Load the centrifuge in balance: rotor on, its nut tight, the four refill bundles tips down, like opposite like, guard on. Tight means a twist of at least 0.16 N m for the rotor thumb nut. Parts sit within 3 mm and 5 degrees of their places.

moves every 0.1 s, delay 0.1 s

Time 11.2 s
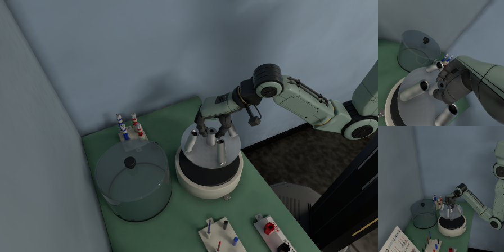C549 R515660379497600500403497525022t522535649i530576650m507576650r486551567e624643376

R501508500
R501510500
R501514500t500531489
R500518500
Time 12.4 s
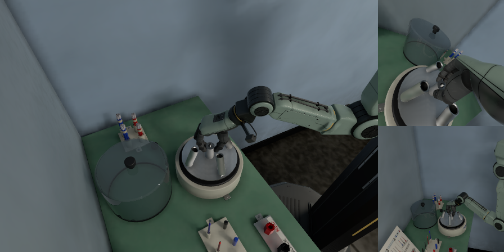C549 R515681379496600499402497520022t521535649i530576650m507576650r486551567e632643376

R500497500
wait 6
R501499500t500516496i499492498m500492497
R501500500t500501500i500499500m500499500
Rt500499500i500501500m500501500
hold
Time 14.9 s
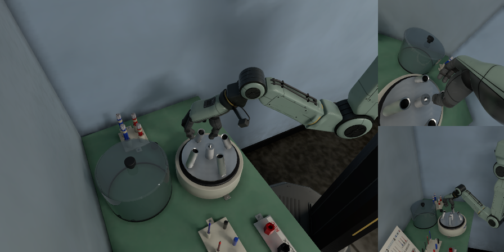C549 R504667384496600504401496512048t519523649i531589650m508590650r487549580e616643377

R445516524506491501500
R450522521506491501500
R455526519506492501500
R460529517505493501500
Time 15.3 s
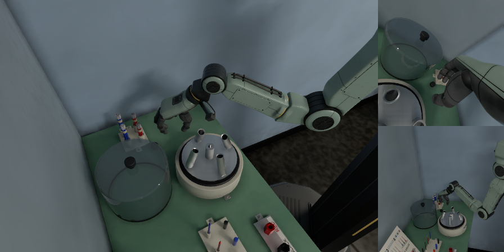C549 R480673395497599513400497497048t519523649i531589650m508590650r487549580e595638381

R466531515504494502500
R471533512504495502500
R477535510503496501500
R482536508502497501500
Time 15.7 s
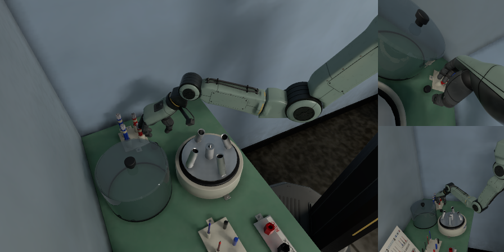C549 R464687402496598519401498488048t519523649i531589650m508590650r487549580e581632385

R490530504501498502500
R496521501
R500511500
hold
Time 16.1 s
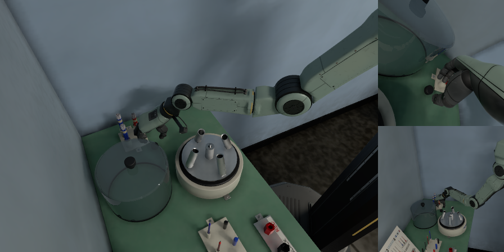C549 R459699405495598520401498484048t519523649i531589650m508590650r487549580e574627387

hold
hold
hold
hold
R500501500
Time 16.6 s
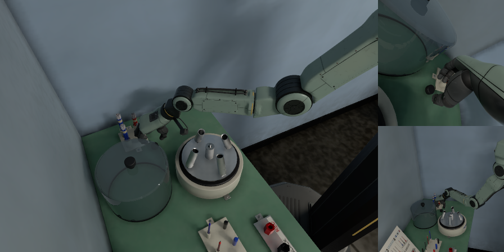C549 R459700405494598520401497484048t519523649i531589650m508590650r487549580e575628387

hold
hold
hold
R500508500t500504500i500497500m500496500
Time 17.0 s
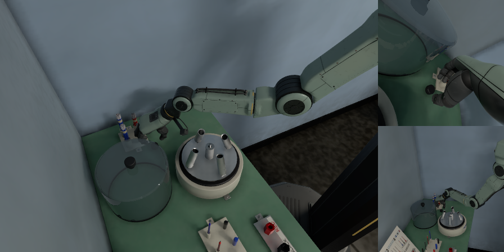C549 R459700405494598520401497484048t519523649i531589650m508590650r487549580e575628387

R500517500t500506500i500495500m500495500
R500521500500500499500t500506500m500495500
R499520500t500505500i500496500m500495500
R499516500t500504500i500496500m500495500
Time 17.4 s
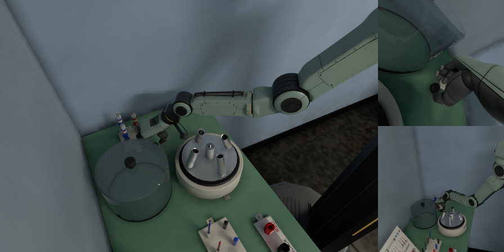C549 R459708405495598520401498484038t520528649i531585650m508585650r487549580e572626387

R501511500t500504500i500496500m500495500
R500505500t500504500i500496500m500495500
Rt500505500i500496500m500495500
Rt500501500i500496500m500494500
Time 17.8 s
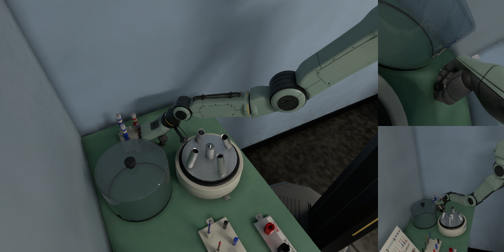C549 R459712405495598520401498484028t520532649i531580650m508579650r487549580e570624388

Rt500499499i500495500m500500499
Rt500505499i500499500m500497499
Rt501514497i499497499m500495498r500500498
Rt502520495i499495498m499492497r500500496
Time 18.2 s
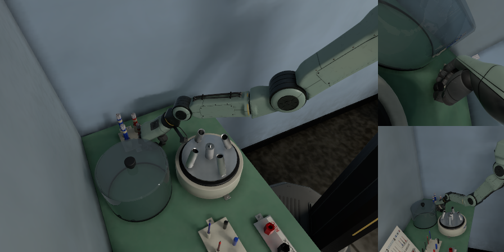C549 R459712405494598520401498484026t520532649i531577650m508577650r487549580e570624388

Rt501515496i499495498m499493497
Ri499494498m499492497r500500496
Rr500500497
Rr500500497
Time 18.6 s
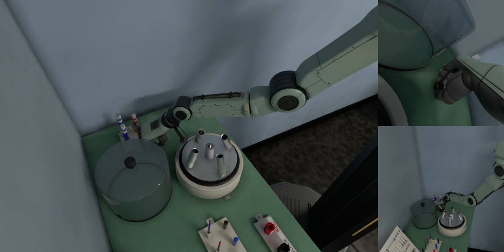C549 R459712405495598520401498484024t520535648i530578650m508577650r487549575e570624388

Rr500501497
R500501500
Rt500513497r500501497
hold
Rr500501497
hold
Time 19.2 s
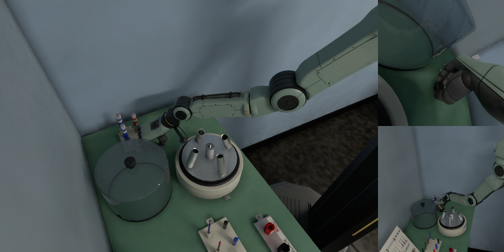C549 R459712405494598520401498484024t520534649i530578650m508577650r487550569e570624388

hold
R501488500t500514497r500501499
R502475499
R506468497500498500500t501515496i499493498m500492497
R513468495500495500500t501517495i499492498m500491497
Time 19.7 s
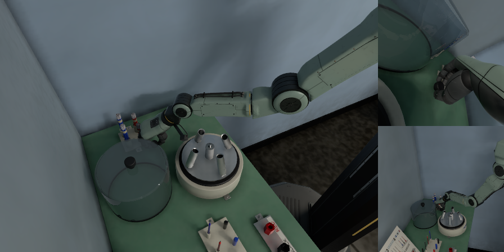C549 R459707405494598520401498484024t519534649i530578650m508577650r486551568e573627387

R515468494500494500500t501519494i499491497m500490496
R519467492500494500500
R525467489500492500500i499491498
R530468487500491499500
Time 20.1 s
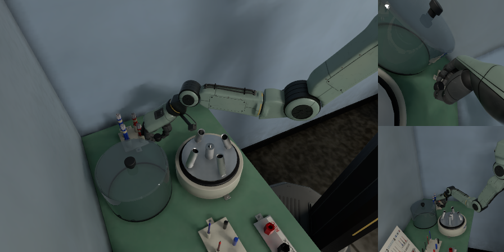C549 R466692402492598520403497476023t519535648i531577649m508577650r486551568e583633385

R535468485500490499500
R540467483500488499500
R544469481500487499500
R548471479499487499500
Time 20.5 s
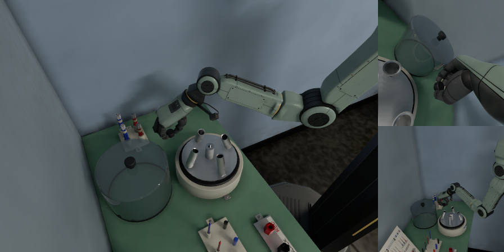C549 R481678395488597519408497461023t519535648i531577650m508577650r486551568e597638383

R551474478499486498500
R552478478500485498500
R547488480500486499500
R540498483500487499500
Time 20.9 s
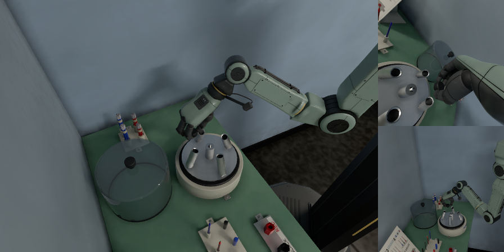C549 R503666385485597517418497443023t519535648i531577650m508577650r487551568e612642380

R526506488500492498500
R512511494499497498500
R504509498
hold
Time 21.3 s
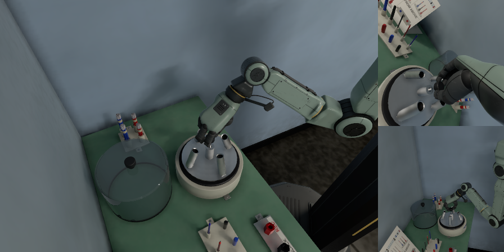C549 R515667379483597515426497433023t519535648i531577650m508577650r486551568e622643378

hold
hold
R500502501
R499504501500500501500
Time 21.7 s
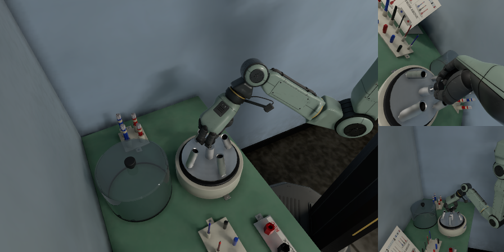C549 R516668379484598514426498433023t519535648i531577650m508577650r486551568e622643378

R499505501
R500505501500500501500
R500505500
R500506500
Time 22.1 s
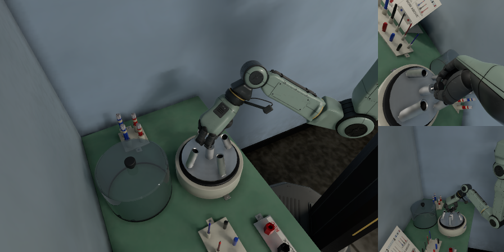C549 R515670379483598514426497433023t519535648i531577650m508577650r486551568e623643377

R500507500
R500507500
R500504500
hold
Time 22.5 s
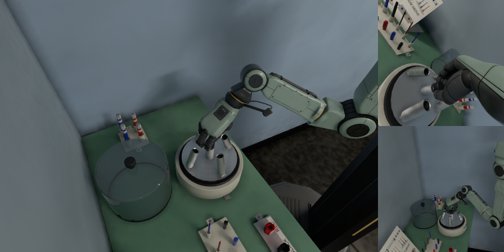C549 R515673379483597514426497433023t519535648i531577650m508577650r486551568e624643377

hold
R499502500500513500500
R499502500500526500500
R499502499500530500500
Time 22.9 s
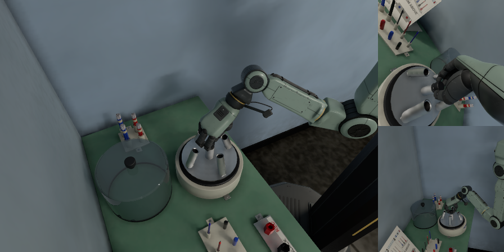C549 R515673379484597515421496439023t519535648i531577650m508577650r486551568e626643377

R499502500500529500500t503519495i498491497
R499502500500529500500
R499502500501529500500
R499502500501529500500
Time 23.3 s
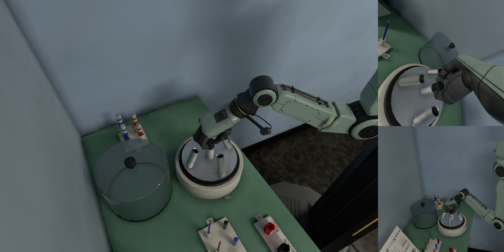C549 R515673379493598521401496485023t519535648i530577649m508577650r486551568e630643376

R499502500500529500500
R499502501500530500500
R499502501501532500500
R499502501501534500500
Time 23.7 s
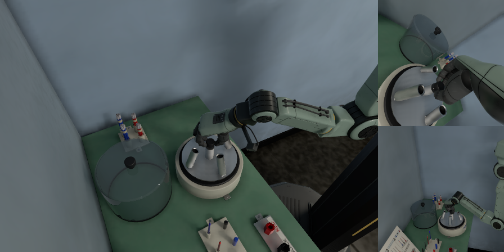C549 R515673379501598522403496523023t519535648i530577649m508577650r486551568e626643376

R499502501500535500500
R499502501500533499500
R500502501500523499500
hold
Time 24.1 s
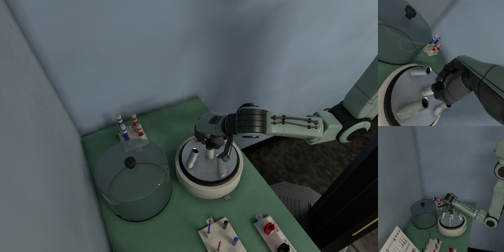C549 R515673379511598518427496568023t519535648i530577649m508577650r486551568e613642372

hold
Rt503517495i499492498m500491497
R501502500501498499500t501508498i500496499m500496499
Rt499500500i500499500m499500500
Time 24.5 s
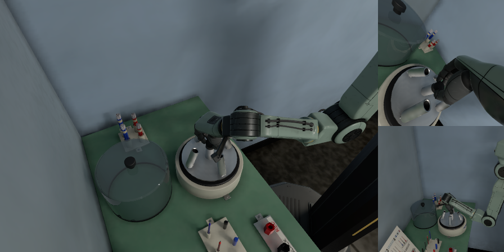C549 R515673379513598517432496573023t519535648i530577649m508577650r486551568e611642371

R501502501500499500500t500499500i500501500m500501500
hold
R502500500t500499500i499501500m500501500
R501490500t500499500i499502500m500502500
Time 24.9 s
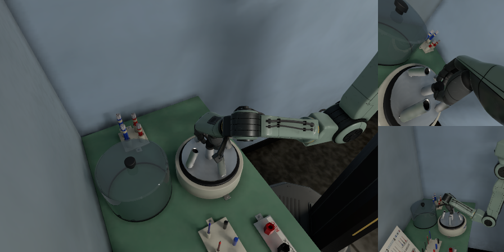C549 R515673379513597518431496572027t519533649i531579650m508578650r486551568e611642371

R503480500498500500500t500494500i499506500m500506500r500499502
R518478499488500501500t500493500i500509500m500508500r500498506
R534483498479500502500r500499506
R541488497481500502500i501503500m500503500r500499507
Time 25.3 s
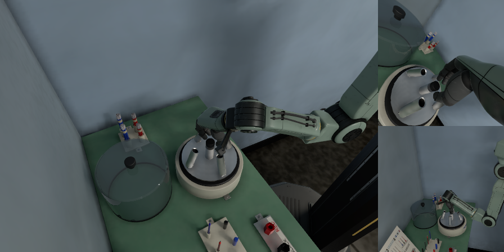C549 R518667378512599511431501572037t519528649i530585650m508584650r487550570e613642372

R540493496488500501500i501499500r500499506
R530496495494500500500r500499505
R519497495r500499503
R508499497
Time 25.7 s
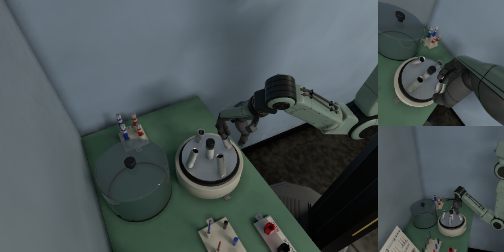C549 R534663375509599491430513570043t519526649i531587650m508587650r487549578e628643376

R502500500r500500501
hold
hold
hold
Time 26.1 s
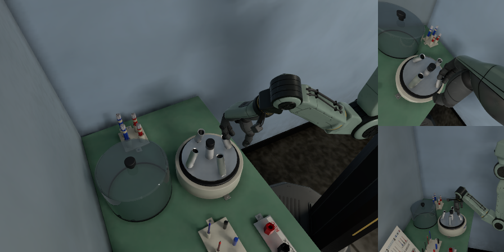C549 R536663375509599490430513570043t519525649i531587650m508587650r487549579e629643376

Rt515507501i501512501m501504501r500500501
Rt547529493i502534498m501521503r500497516
Rt562553475i503563484m500560497r497526554
Rt549571455i502568469m498580481r492586559
